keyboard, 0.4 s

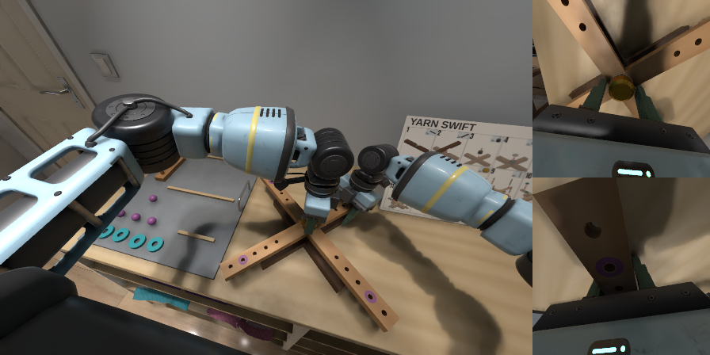R 232 467 330, -21 97 -11, 49 0 -87, 40. L 113 394 264, 0 100 0, 26 0 97, 50. Base. Head 14 43. Camera 489, 0 68 73, 100 0 0

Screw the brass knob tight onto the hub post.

R> x2 L> x14
